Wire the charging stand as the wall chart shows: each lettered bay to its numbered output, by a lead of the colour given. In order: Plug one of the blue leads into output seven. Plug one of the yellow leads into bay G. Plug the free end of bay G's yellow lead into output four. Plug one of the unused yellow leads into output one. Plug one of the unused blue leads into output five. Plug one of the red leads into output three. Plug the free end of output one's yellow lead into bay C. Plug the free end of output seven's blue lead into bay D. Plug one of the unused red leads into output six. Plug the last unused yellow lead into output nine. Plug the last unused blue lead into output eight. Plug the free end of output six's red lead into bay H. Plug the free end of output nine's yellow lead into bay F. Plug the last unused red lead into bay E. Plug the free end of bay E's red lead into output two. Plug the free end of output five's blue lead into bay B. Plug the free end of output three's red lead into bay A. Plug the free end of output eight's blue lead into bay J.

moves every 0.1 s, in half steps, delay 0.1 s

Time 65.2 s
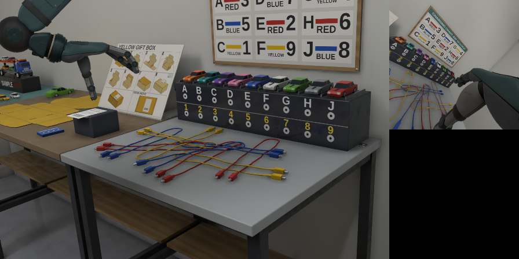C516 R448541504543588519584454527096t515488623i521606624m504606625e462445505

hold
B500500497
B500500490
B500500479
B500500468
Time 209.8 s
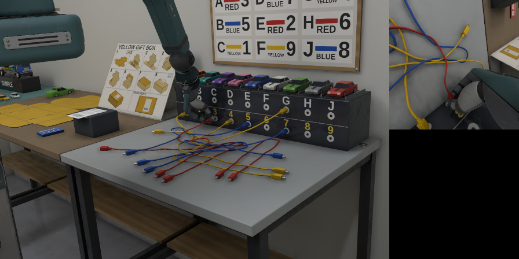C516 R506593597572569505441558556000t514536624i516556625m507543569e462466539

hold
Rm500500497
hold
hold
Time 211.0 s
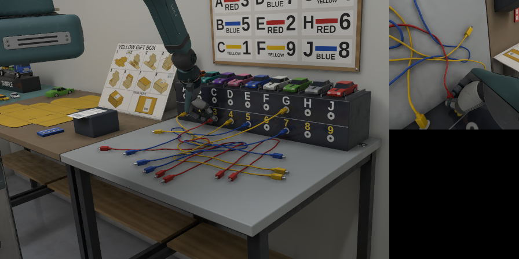C516 R507593598572569506438561549000t517537624i517556626m507544563e462467539

hold
hold
hold
hold
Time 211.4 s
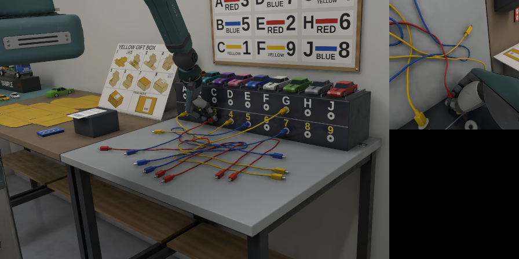C516 R508593599572569506437561548000t517537624i516557626m507544563e462468539

R502500501500500500500t503532485i506468483m500501499
R497502498t503530486i506470484
R497502498t503529487i505471485
Rt504528488i506472486
Rt504527488i506473487
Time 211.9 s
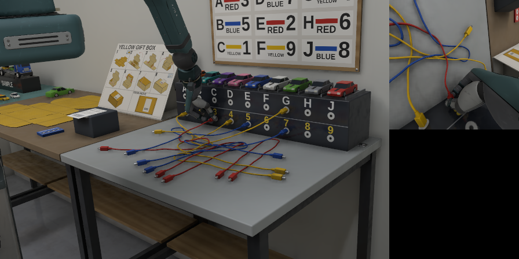C516 R507593598572569506437561549000t516536624i516557626m507545563e462467539

Ri505474487
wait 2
R502500501t501514496i502486495
R503500502t499500500i499500500
Rt500498500i500502500
R500498503t500496500i499504500
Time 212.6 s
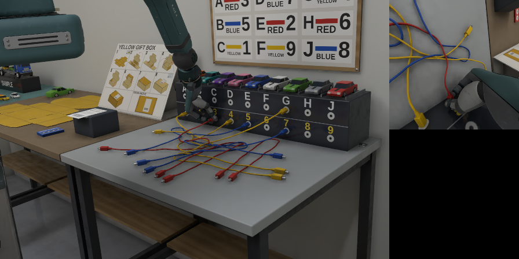C516 R507593598572569506437561548002t515535625i516558626m507545563e462468539

R484484501500498500500t500492499i499508499m500500502
R465468495m500497504
R453458487505508503500t500496500i500505500m500499505
R452458481511522508500t500499500i500501500m500499507
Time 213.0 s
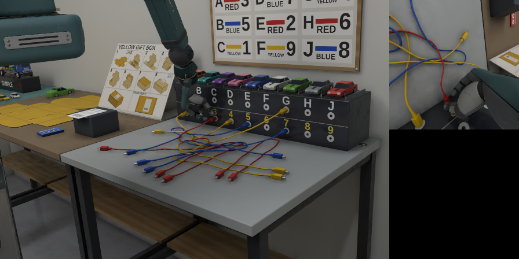C516 R503589598572570507437561548012t515528624i515565625m507544565e461463539

R457462482515536513500
R459466481517546517500t500501500m499501504
R458470483518550520500m499500502
R457474485519550521500m500500502
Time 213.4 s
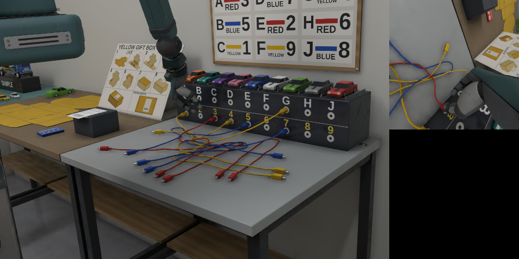C516 R494582594565576496448548570012t515528624i515566625m506544571e457451539

R455478488519548521500m500500502
R452482488521548522500m500500502
R449488493521546522500
R447494495522546525500
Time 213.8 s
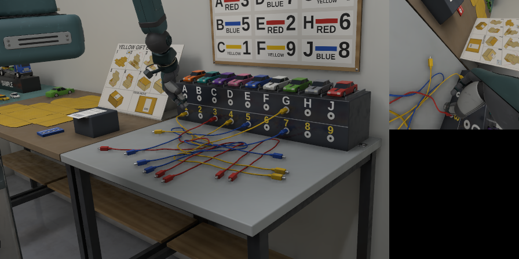C516 R484578591549586488470530591012t515528624i515566625m506543574e454444538

R448502498522546525500
R449512496522546528500
R455524495522544528500
R463534494520544527500
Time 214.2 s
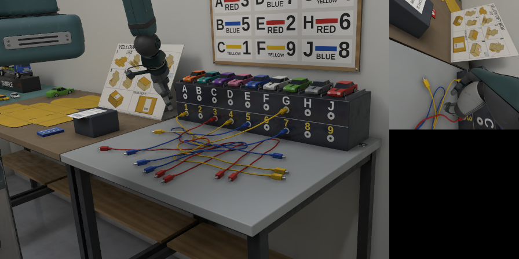C516 R473579590529595490498512599012t515528624i515566625m506543574e450442538

R469544493519538525500
R473546493515532520500
R483532496509518511500
R494512498
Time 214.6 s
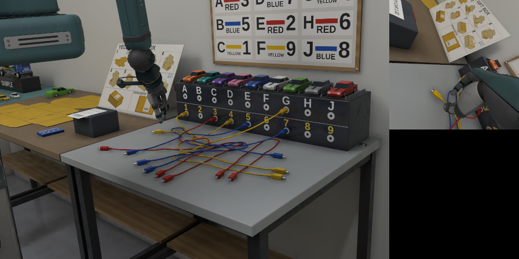C516 R466588589511599496522502598012t515528624i515566625m506543574e449449541

hold
R500500497500500500500
R499502502
R491516513501496498500t500505499i501495499
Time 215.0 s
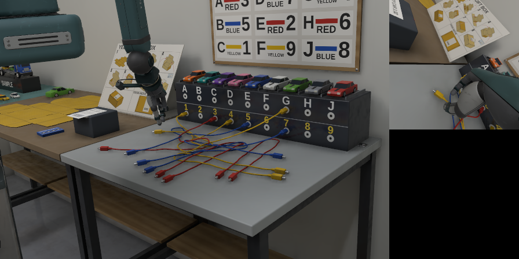C516 R466589589511599497523501597012t515528624i515566625m506543574e449450542

R482530522500490497500t500499500i500499500
R485536518t500506499i500494499m500500499
R490534510500496497500t501511497i501489497m500500497
R498530503501498498500t500498500i500501500m500500501
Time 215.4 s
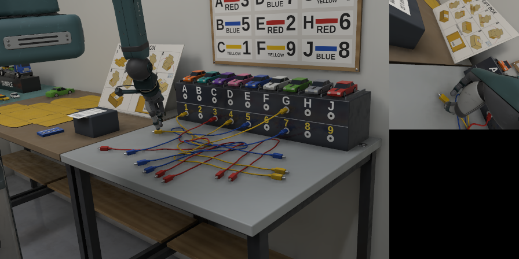C516 R463594592512599497519501598008t515530624i515563625m506543574e448455544

R499524502t499495501
Rt499492502i499508502m500500502
R500506500t500497501
Rt500498501i499504501
